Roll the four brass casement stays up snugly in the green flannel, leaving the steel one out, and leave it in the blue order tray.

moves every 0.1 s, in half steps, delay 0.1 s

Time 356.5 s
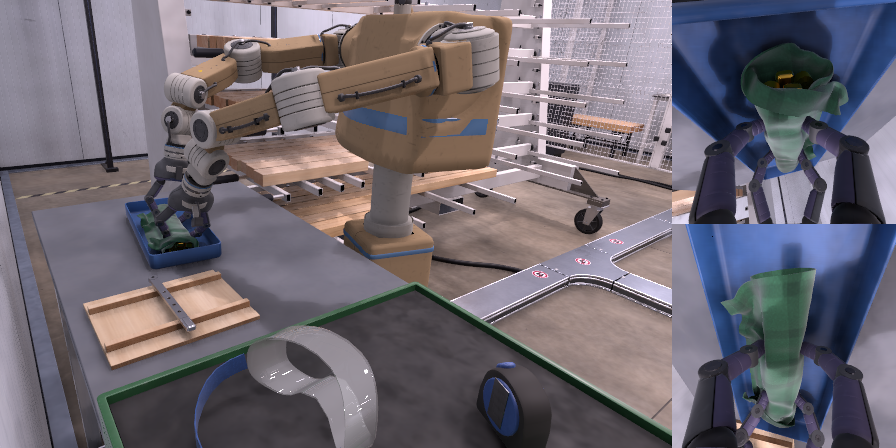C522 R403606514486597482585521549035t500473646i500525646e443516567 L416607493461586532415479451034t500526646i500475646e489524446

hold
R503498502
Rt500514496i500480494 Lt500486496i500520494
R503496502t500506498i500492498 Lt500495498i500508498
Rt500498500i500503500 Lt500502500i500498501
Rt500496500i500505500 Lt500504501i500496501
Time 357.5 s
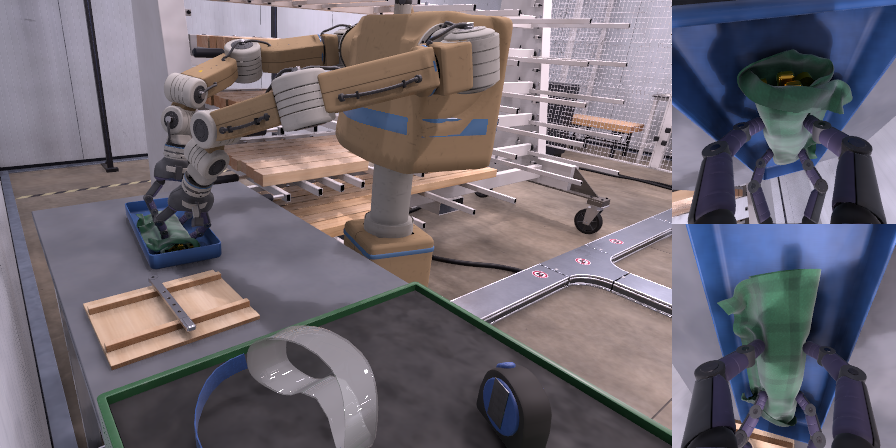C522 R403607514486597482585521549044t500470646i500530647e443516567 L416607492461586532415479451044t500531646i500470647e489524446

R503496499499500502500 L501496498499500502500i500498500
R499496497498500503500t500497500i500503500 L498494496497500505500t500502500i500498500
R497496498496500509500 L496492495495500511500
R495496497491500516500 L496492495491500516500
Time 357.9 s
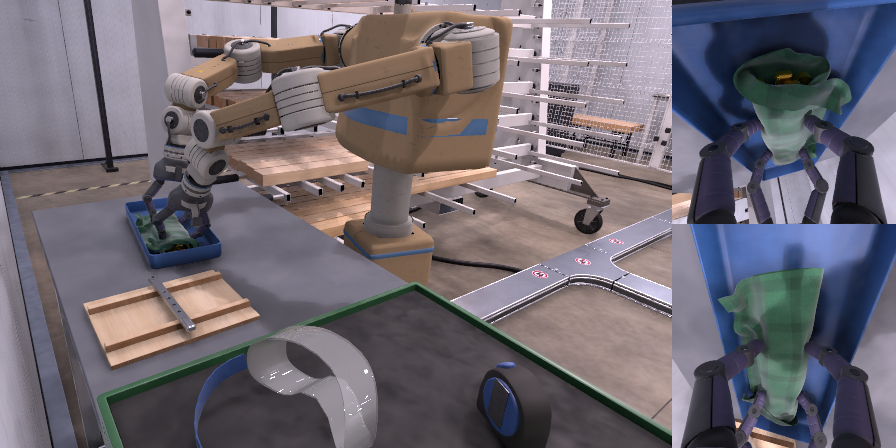C522 R402606514483597481584525549049t500467646i500533647e443516569 L415607492457585530416475451049t500533646i500467647e489524445

R493494495487500523500 L495494494488500521500
R492492497486500524500 L492492494486500524500
R493492495487500523500 L493492495487500523500
R496494495490500518500i500499500 L495494494490500518500
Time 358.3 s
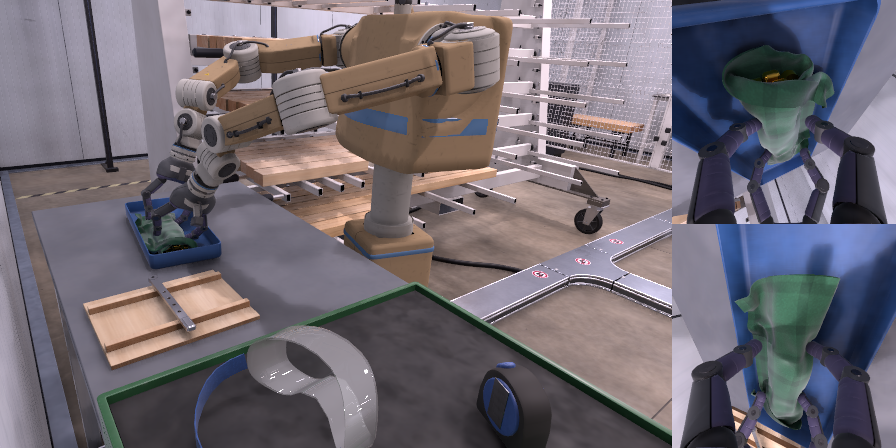C522 R400605513468590472578542545051t500466646i500534647e440517579 L412606491444580522421457455050t500533646i500466647e490524442

R499496497493500510500 L499496494496500509500
L502496497499500504500
R503496499
Ri500498500 Li500502500
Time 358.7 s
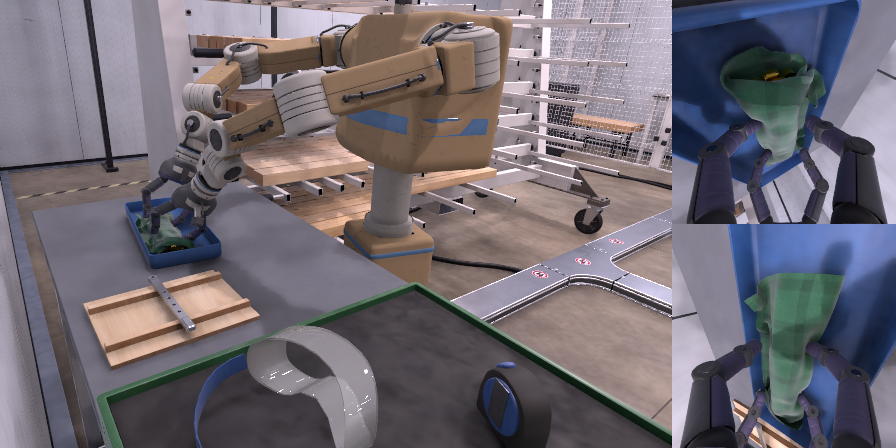C522 R399605512464588469577547544051t500466646i500533647e440518581 L412606490441578520423453456050t500533646i500466647e490525441

Ri500499500
hold
hold
hold
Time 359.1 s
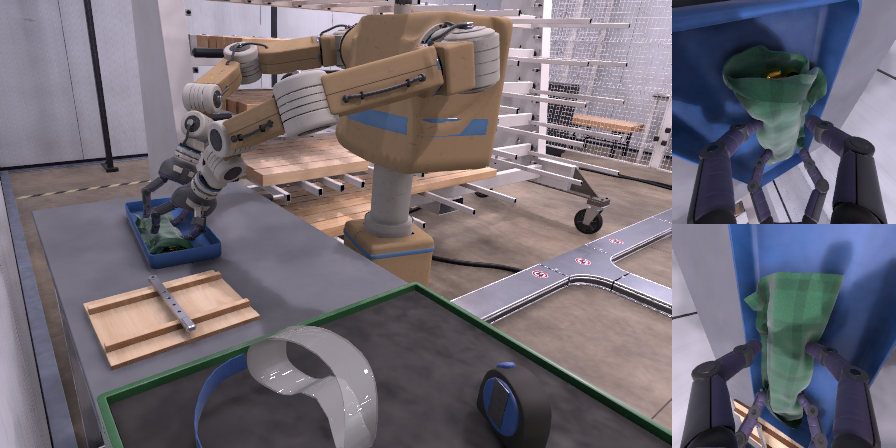C522 R399605512464588469576547544050t500466646i500533647e440518581 L412606490441578520423453456049t500533646i500467647e490525441

hold
hold
hold
Li500501499
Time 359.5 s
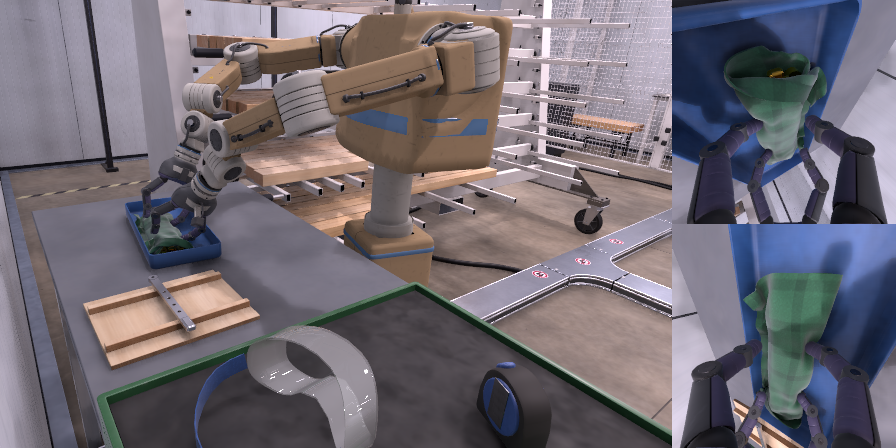C522 R399605512464588469577547544050t500466646i500533647e440518581 L412606490441578520423453456049t500533646i500467647e490525441

hold
hold
Li500499500
hold
hold
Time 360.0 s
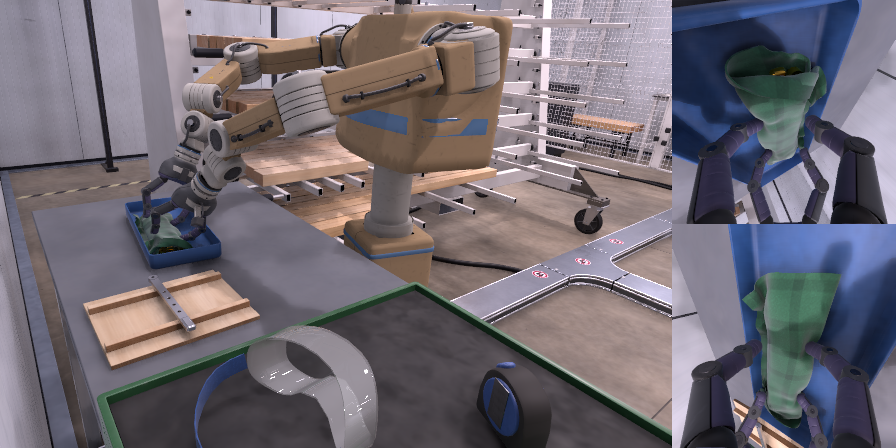C522 R399605512464588469577547544050t500466646i500533647e440518581 L412606490441578520423453456049t500533646i500468646e490525441

hold
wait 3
R499496497499500502500 L498496496499500502500
R493496495498500506500 L495496494497500505500
R492496494498500506500 L492496494495500507500
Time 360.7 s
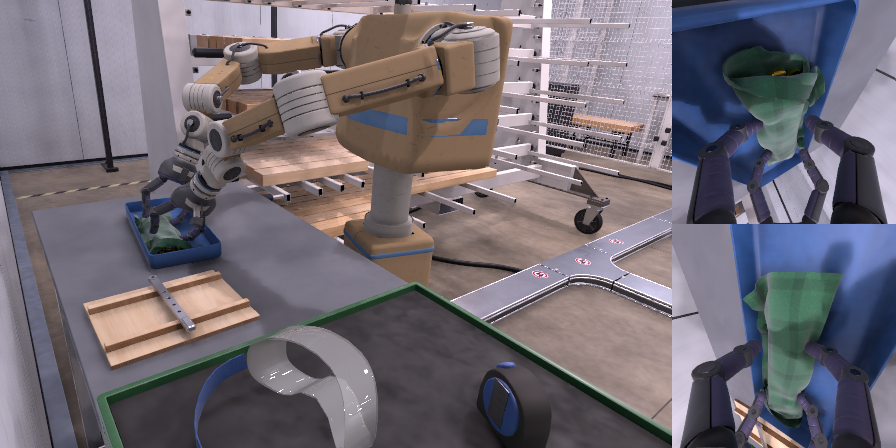C522 R398605512462587468576549544050t500466646i500533647e440518581 L411605489439577519424451456049t500533646i500467646e490525442

R493496493497500505500 L492496494498500506500i500500501
R493496493497500505500 L493494493498498506500
R492494494497500505500 L494496491497498505500
L496496495498500503500i500501500
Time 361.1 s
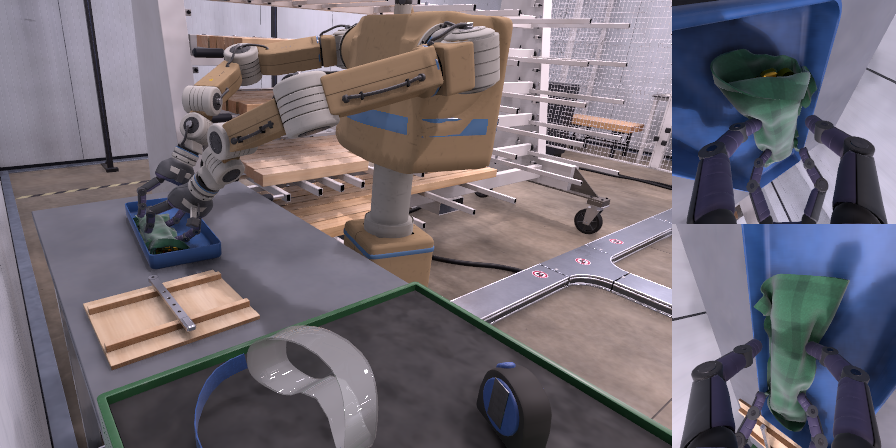C522 R396605510460585466574552543050t500466646i500533647e440519581 L408605488436575517426448457050t500533646i500466647e490525442

hold
R503498499499500502500
hold
Li500502499
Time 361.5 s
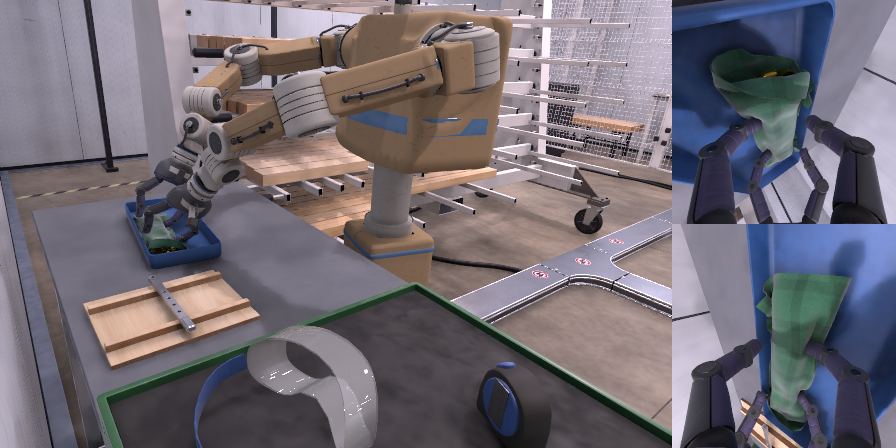C522 R395605510459585466574553542050t500466646i500533647e440519581 L408605488436575517427447457050t500533646i500466647e490525442

hold
hold
hold
R501496498
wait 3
R508488503 L508488503
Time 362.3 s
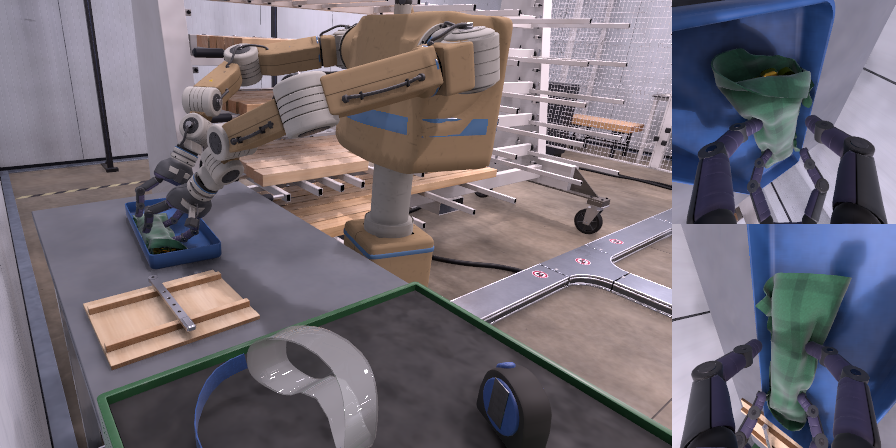C522 R395605510459585466574553542050t500466646i500533647e440519581 L408605488436575517427447457049t500533646i500467646e490525442

R513476506i500501500 L513476506t500501500
R519462508501500498500 L519462508501500498500i500500501
R524454511502500497500t500499500 L524454511502500497500i500498501
R529448515505500493500 L530448513503500495500t500501500
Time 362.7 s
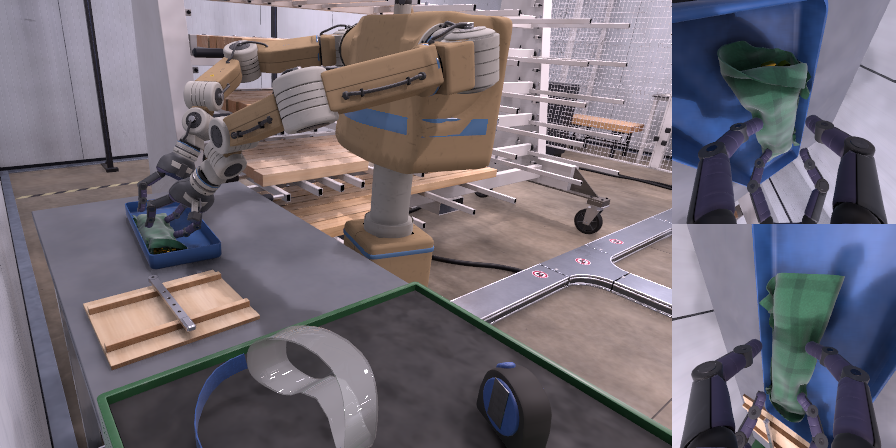C522 R398599511459585466574552542051t500466646i500533647e439514584 L411599489436575518426448457050t500534646i500467647e490521439

R536446518506500492500i500501500 L535444519504500491500t500502500i500498500
R548444526509500487500t500499500 L546444525507500486500
R559442531510500482500t500498500i500502500 L558444533510500482500e496458495
R564444534512500479500 L564444534511500481500i500499500e497458498
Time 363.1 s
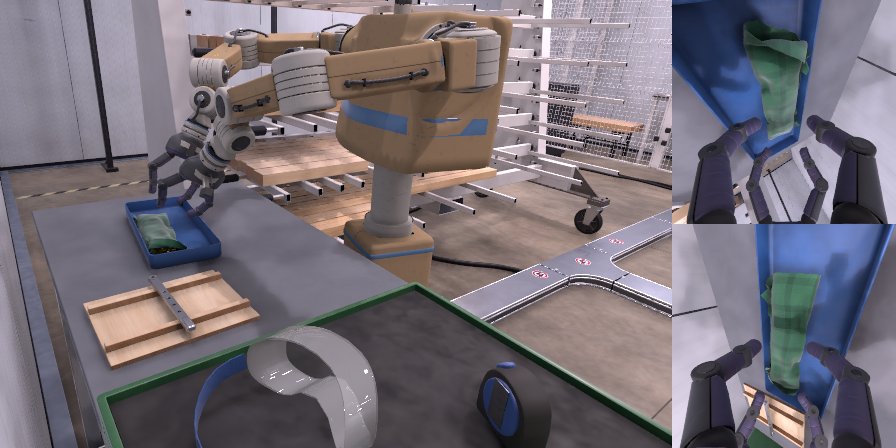C522 R405589515464588469577547544052t500465646i500534647e439508587 L417589493441578520424454455053t500535646i500466647e490515436

R564446534512500479500 L565446535510502478500t500501500i500499500
R556454529512500482500 L556454529508502481500
R546462525511500484500 L546462525507500486500
R530478513 L527478514504500491500
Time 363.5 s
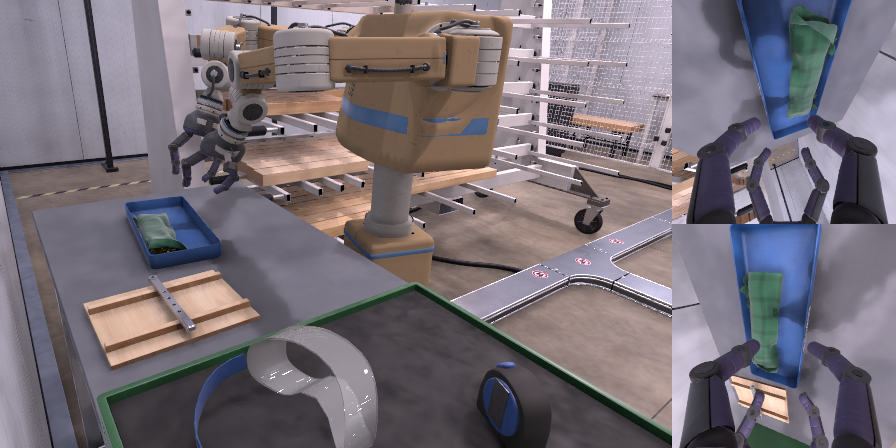C522 R419577524477595477582531547055t500464646i500535647e439498591 L431578501452584527418469452055t500536646i500465647e489507435

R514490505 L511492505502500494500
hold
hold
L504496498
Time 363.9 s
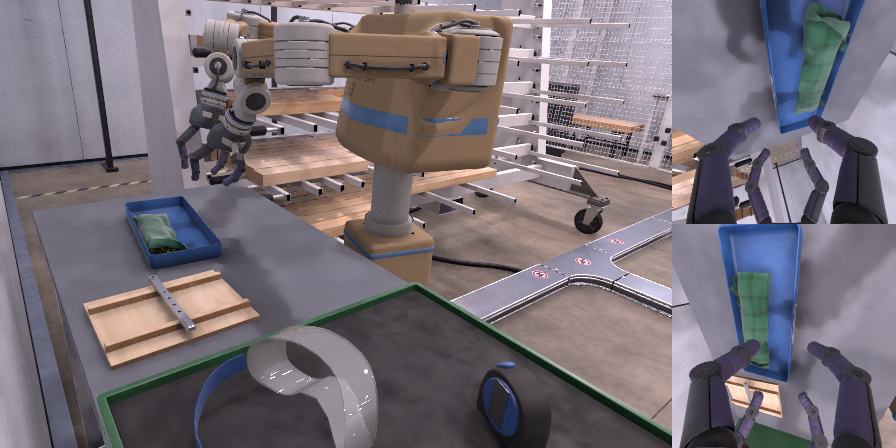C522 R421576525480596479583528548055t500464646i500535647e439497591 L433576503455585528417472452055t500536646i500465647e489506436

hold
hold
hold
hold
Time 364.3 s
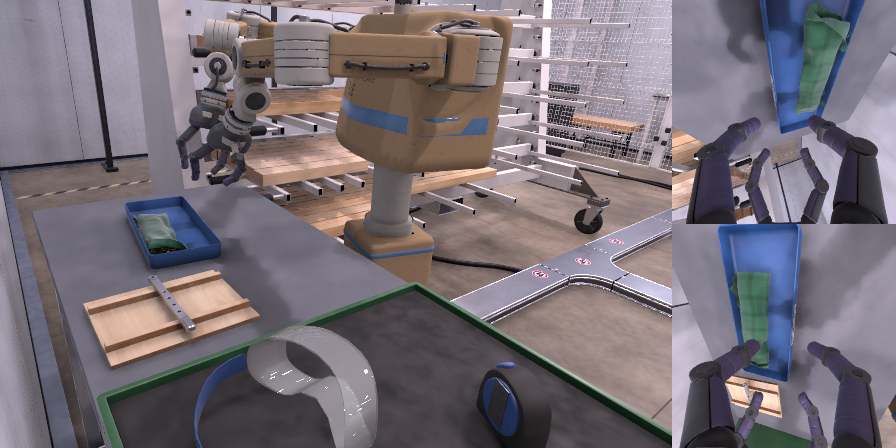C522 R421576525480596479583528548055t500464646i500535647e439497591 L434576503456585528417473452055t500536646i500465647e489506436

hold
hold
hold
hold
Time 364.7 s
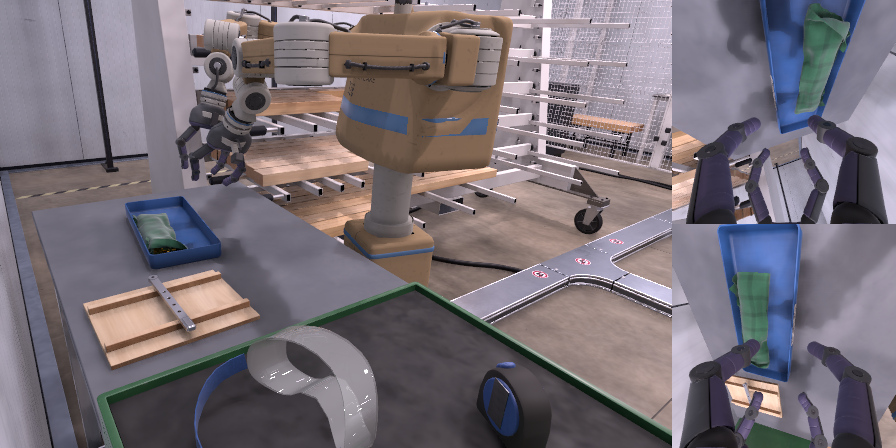C522 R421576525480596479583528548055t500464646i500535647e439497591 L434576503456585528417473452055t500536646i500465647e489506436

hold
hold
hold
hold
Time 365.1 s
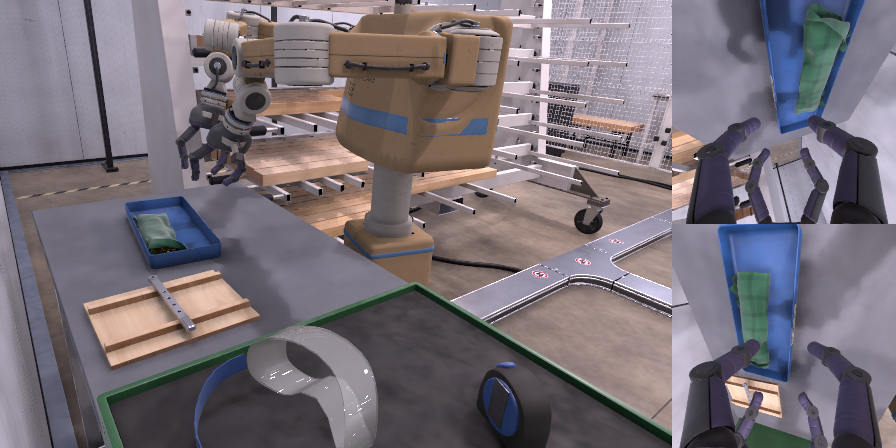C522 R421576525480596479583528548055t500464646i500535647e439497591 L434576503456585528417473452055t500536646i500465647e489506436

done
